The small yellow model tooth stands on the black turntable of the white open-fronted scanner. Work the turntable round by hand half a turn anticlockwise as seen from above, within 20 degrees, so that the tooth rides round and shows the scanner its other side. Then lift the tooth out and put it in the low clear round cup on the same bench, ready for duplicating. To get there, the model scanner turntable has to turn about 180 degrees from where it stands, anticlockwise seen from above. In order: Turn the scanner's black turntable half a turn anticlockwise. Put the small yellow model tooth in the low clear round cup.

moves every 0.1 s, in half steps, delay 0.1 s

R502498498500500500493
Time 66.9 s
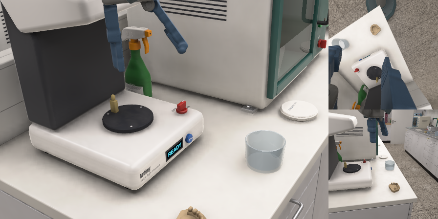C528 R480567417500600500401500483090e520449349

R504504502502496502500
R505516511507490505481
R507530523513480510500
R506542533517472512487
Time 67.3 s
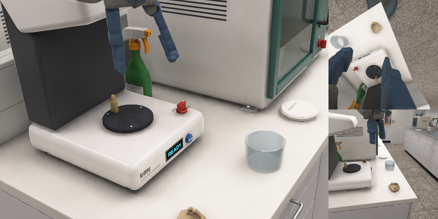C528 R480570419497600504403498476071e521450350

R505548541519470512500
R504548545521468513488
R502548545520468515500
R498546546520468515488
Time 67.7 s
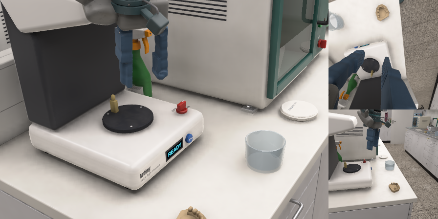C528 R480579427488598514410495458047e521453354

R496546546520468515500
R494546548520468515487
R492544549520468515500
R492544551522468515488
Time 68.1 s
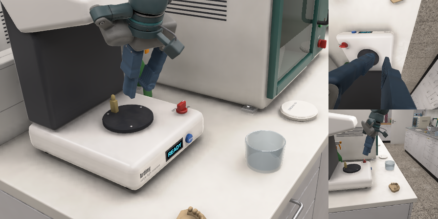C528 R479591438473593523424493436022e523461363

R489542553522468515500
R487540553522468515490
R483536552520468515500
R484532548518472514500
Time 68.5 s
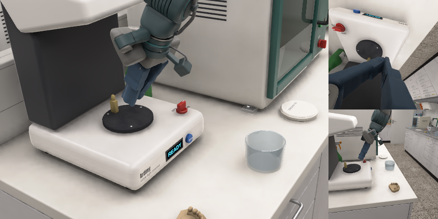C528 R476598447460588528438497421000e524468370

R488522535513480512500
R492510517507488507500
hold
hold
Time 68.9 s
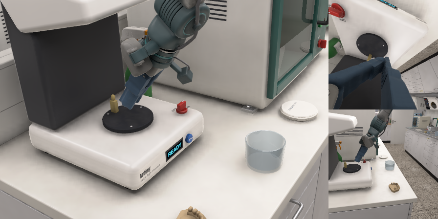C528 R474603454452583528449500414000e525477377

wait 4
R502496496
hold
R502494496
R502496496
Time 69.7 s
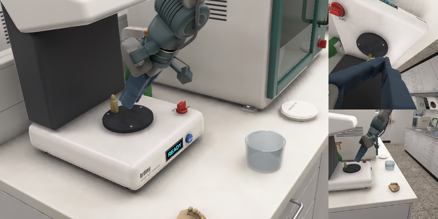C528 R474603454452583528449500414000e525477377

hold
hold
R496502503
R487508508
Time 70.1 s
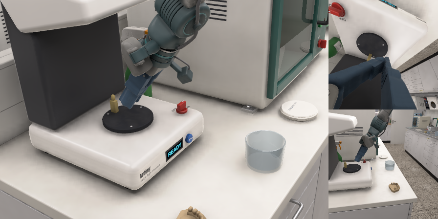C528 R474602453452583528449500414000e525476376

R473520519
R463526526
R460532529502500500500
R462534527
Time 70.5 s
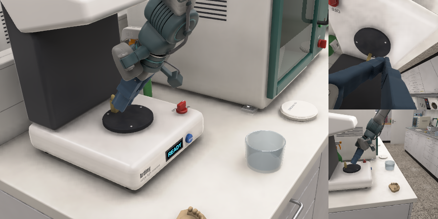C528 R468607458452583528449499414000e523482379

R473534519
R485532510
R496526501
R502520498
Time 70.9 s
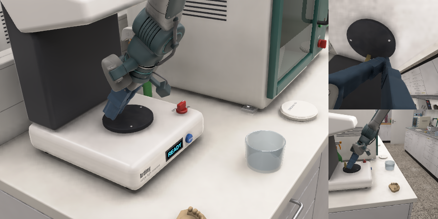C528 R463615462452583528449500414000e518492382

R502510496
R502502498
hold
hold
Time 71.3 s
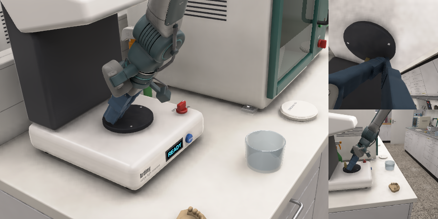C528 R463616462452583529449500414000e518494383

hold
R502500496
hold
R505500495
R509500491
